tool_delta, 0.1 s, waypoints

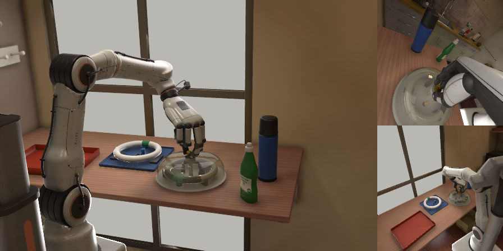R -12 563 1416, -1 100 -2, 65 0 -76, 19, tips 22 43 176, 34 83 178, 9 83 177, -14 57 94, -30 56 84. Base. Camera 1433, -1 31 95, 100 3 0

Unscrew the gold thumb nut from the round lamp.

R499502500499501428484t500508498i500497500m500497499r500500498l500500499 B500499500
